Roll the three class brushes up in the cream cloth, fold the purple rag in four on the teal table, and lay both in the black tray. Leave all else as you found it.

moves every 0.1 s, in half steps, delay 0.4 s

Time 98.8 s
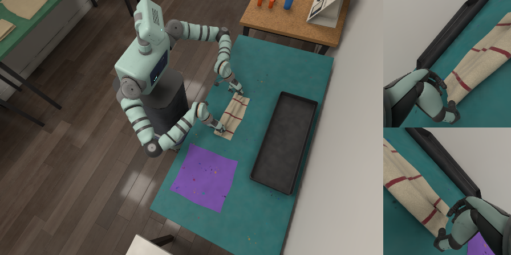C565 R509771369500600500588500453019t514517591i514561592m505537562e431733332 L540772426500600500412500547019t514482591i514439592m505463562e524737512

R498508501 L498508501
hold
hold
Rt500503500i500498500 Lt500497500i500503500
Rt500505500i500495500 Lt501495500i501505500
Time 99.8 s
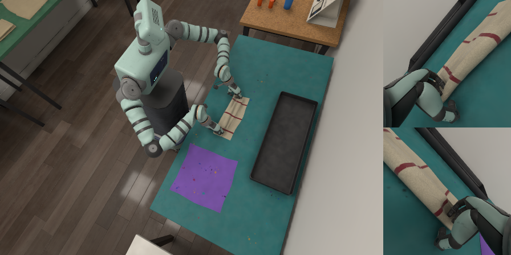C565 R508780370500600500587500450015t514520591i514559591m505537562e429738333 L539780427500600500413500550016t514480591i514441591m505463562e522742513

Rt501503500i501495500 Lt500497500i500505500
Rt501504500i501495500 Lt500496500i500505500
Rt500504500i500495500 Li500505500
Ri500496501 Lt500497500i500505500
Rt500503499i500496500 Lt500497500i500505500
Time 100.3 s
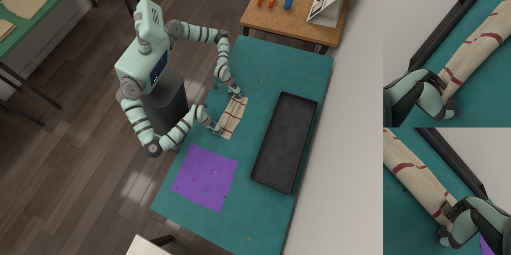C565 R508780370500600500587500450008t514523591i515552592m505537562e429738333 L539780427500600500413500550009t514476591i515448592m505463562e522742513

Rt500504500i501496500 Lt500496500i500505500
Rt500504500i501496500 Lt500495499
Rt500505500i501496500 Lt500495499i501504499
Rt500501499i499500500 Lt500495499i501505498
R498500501t500506497i500495497m500500499 Lt500499499i500501499
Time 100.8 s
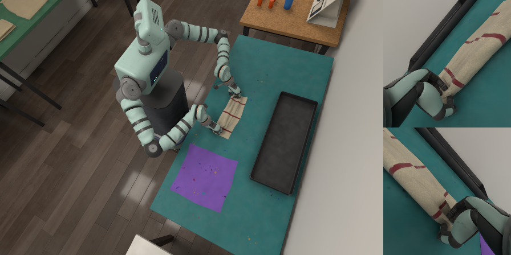C565 R508780370500600500587500450001t515528591i516545592m506537562e429738333 L539780427500600500413500550002t514472591i516454592m505463562e522742513

Rt501510494i501491494m500500497 Lt501494497i501505497m500500499
Rt502513493i503488492 Lt502490494i502509494m500500497
Rm500500497 Lt502487493i502511493
Ri502489493m500500497 Lm500500497
Lm500500497
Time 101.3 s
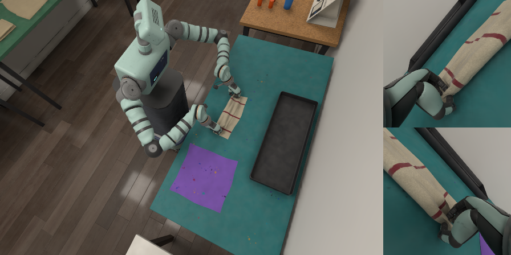C565 R507780370500600500587500450000t514529591i516544592m506537562e429738333 L539780427500600500413500550000t514470591i516457592m505463562e522742513

Rm500500497 Li502511493
Lm500500497
Rm500500497
R500496500 L500496500m500500498
R505480497503500505500m500500498 L507480496503500505500m500500498
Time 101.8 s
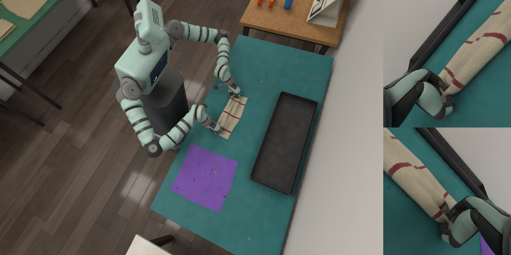C565 R507780370500600500587500450000t514530590i516543591m506537557e429738333 L539780427500600500413500550000t515470591i516458591m506463558e522742513

R513464491506500511500m500501498 L513464491507500510500m500500498
R520458487506500512500 L519460488508500511500m500499498
R524460485509500513500 L524462485507500514500
R529468482510500515500 L529468482508500516500
R535476480509500518500 L535476480511500517500
R538490478510500515500 L538488478510500515500
